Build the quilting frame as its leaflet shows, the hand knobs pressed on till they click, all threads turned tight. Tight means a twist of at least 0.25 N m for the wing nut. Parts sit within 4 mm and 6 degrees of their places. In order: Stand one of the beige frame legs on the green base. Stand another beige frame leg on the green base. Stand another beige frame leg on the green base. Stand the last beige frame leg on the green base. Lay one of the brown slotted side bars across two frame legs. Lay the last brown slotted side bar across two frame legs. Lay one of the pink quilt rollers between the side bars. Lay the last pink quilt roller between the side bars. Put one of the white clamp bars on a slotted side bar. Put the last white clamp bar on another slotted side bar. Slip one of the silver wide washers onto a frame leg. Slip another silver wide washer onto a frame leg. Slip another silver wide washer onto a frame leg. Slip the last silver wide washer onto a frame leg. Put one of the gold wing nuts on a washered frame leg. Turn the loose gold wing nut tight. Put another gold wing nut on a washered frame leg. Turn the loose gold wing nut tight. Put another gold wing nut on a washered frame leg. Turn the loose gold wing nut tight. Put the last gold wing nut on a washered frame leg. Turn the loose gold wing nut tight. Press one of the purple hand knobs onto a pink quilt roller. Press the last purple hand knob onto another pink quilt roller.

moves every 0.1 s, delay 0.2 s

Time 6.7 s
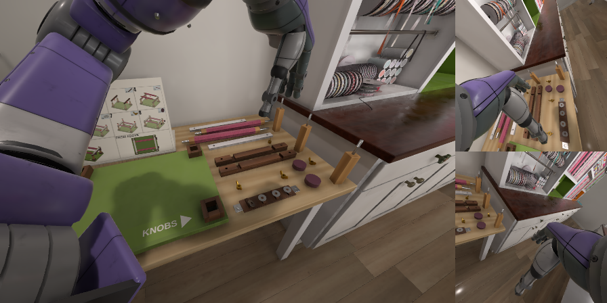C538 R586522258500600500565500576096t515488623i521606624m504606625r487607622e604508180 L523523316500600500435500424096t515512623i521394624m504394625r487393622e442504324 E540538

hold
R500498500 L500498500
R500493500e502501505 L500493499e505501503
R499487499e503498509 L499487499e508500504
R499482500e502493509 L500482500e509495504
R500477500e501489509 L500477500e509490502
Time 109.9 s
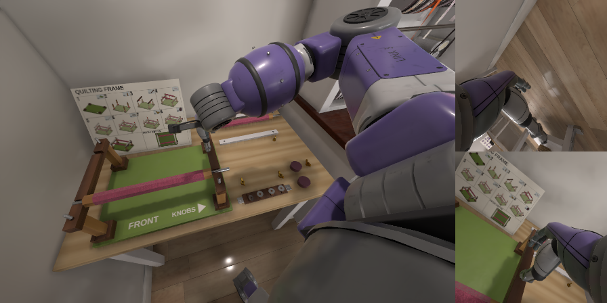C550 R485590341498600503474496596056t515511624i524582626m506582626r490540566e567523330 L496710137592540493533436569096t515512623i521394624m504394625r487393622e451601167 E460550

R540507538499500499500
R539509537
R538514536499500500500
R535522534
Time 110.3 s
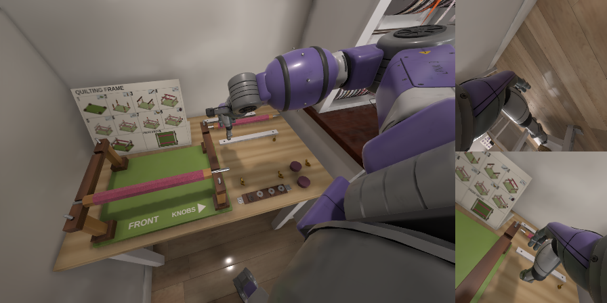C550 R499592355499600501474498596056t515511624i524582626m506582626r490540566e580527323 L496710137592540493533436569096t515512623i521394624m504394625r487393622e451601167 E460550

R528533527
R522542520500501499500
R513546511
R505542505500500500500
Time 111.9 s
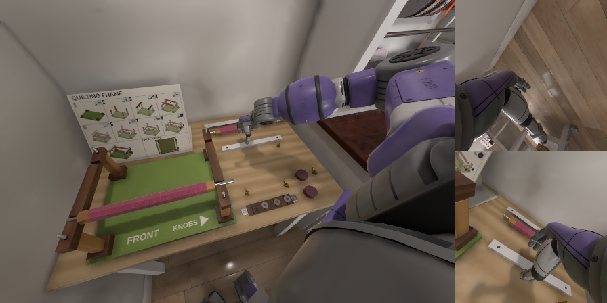C550 R517618372500600500474500597056t515511624i524582626m506582626r490540566e584533321 L496710137592540493533436569096t515512623i521394624m504394625r487393622e451601167 E460550

B517493500
hold
hold
hold
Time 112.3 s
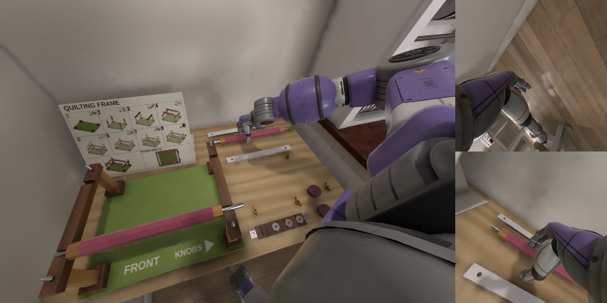C550 R517618372500600499474501597056t515511624i524582626m506582626r490540566e584533320 L496710137592539492533436569096t515512623i521394624m504394625r487393622e451601166 E460550

hold
hold
hold
hold
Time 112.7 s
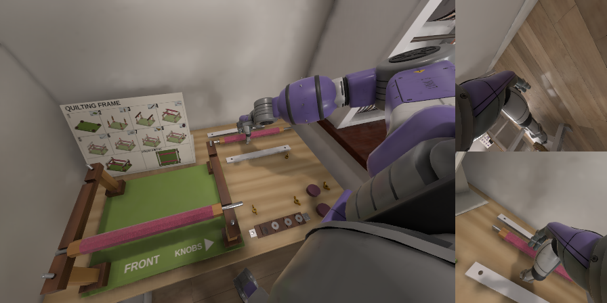C550 R517618372500600500474500597056t515511624i524582626m506582626r490540566e584533321 L496710137592540493533436569096t515512623i521394624m504394625r487393622e451601167 E460550

R506502509
R512506520
R518508529
R520509532
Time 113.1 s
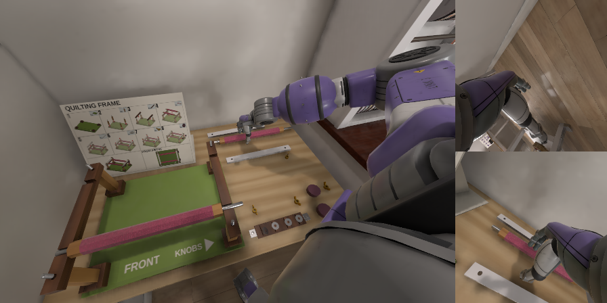C550 R518618373500600500474500597056t515511624i524582626m506582626r490540566e584533321 L496710137592540493533436569096t515512623i521394624m504394625r487393622e451601167 E460550

R521509534
R519509531
R516507525
R510504517
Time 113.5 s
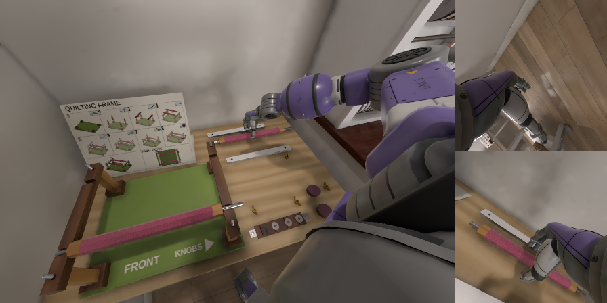C550 R526622386500600499474501596056t515511624i524582626m506582626r490540566e582534322 L496710137592540493533436569096t515512623i521394624m504394625r487393622e451601167 E460550

R505502508
hold
hold
R500500500
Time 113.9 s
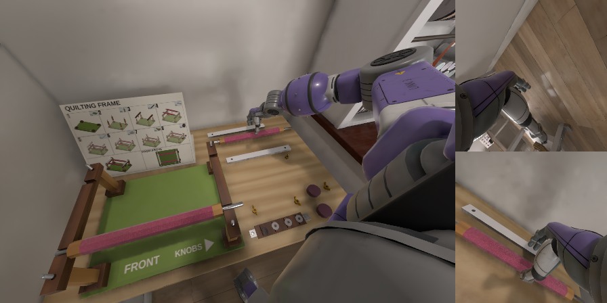C550 R531624394500600499474500596056t515511624i524582626m506582626r490540566e580534324 L496710137592540493533436569096t515512623i521394624m504394625r487393622e451601167 E460550

hold
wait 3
R500501499
hold
hold
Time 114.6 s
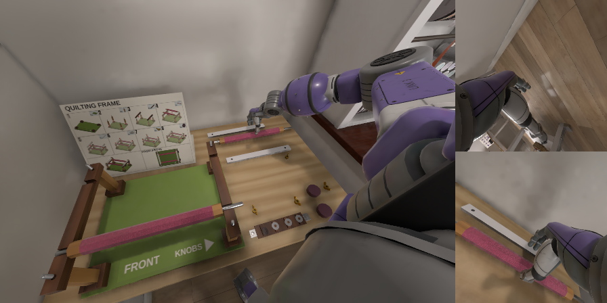C550 R531624394500600500474500597056t515511624i524582626m506582626r490540566e580534324 L496710137592540493533436569096t515512623i521394624m504394625r487393622e451601167 E460550

hold
R501509500500501500500t500505500i500496500m500494500
R501518500e491505505
R500524500t500505500i500495500m500494500e487506507
R500522501t500504500i500495500m500494500
